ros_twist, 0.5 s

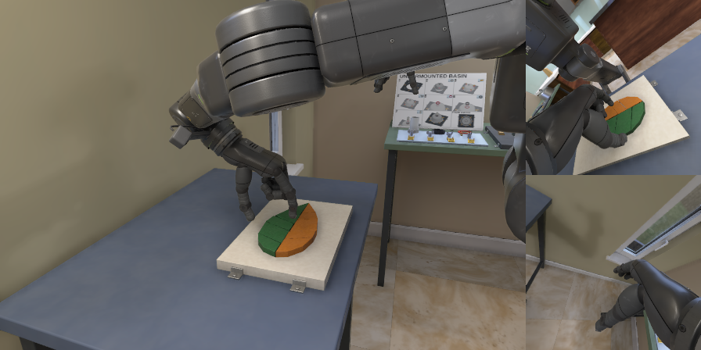R 314 -430 1068, 0 0 -100, 98 -17 0, 96, tips 15 -12 123, 21 106 124, 4 106 125, -13 107 122, -28 104 102. L 376 241 926, -17 -4 -98, 96 22 -17, 42, tips 15 -8 124, 15 -86 125, 6 -43 74, -10 -40 66, -22 -39 59. Camera 84 748 1201, 49 -81 -33, -86 -51 -3

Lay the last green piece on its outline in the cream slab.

right_twist: {linear: {x: -0.001, y: 0.001, z: 0.000}, angular: {x: 0.00, y: 0.00, z: 0.00}}
right_gripper: {position: 0.096}
right_thumb: {thumb_x: 0.000, thumb_y: 0.000, thumb_z: 0.000}
right_index: {index_x: 0.000, index_y: 0.000, index_z: 0.000}
right_middle: {middle_x: 0.000, middle_y: 0.000, middle_z: 0.000}
right_ring: {ring_x: 0.000, ring_y: 0.000, ring_z: 0.000}
right_little: {little_x: 0.000, little_y: 0.000, little_z: 0.000}
left_twist: {linear: {x: -0.037, y: 0.104, z: 0.115}, angular: {x: 0.08, y: -0.21, z: 0.48}}
left_gripper: {position: 0.070}
left_thumb: {thumb_x: 0.000, thumb_y: 0.030, thumb_z: -0.003}
left_index: {index_x: 0.000, index_y: -0.031, index_z: -0.004}
left_middle: {middle_x: 0.000, middle_y: 0.000, middle_z: 0.000}
left_ring: {ring_x: 0.000, ring_y: 0.000, ring_z: 0.000}
left_little: {little_x: 0.000, little_y: 0.000, little_z: 0.000}
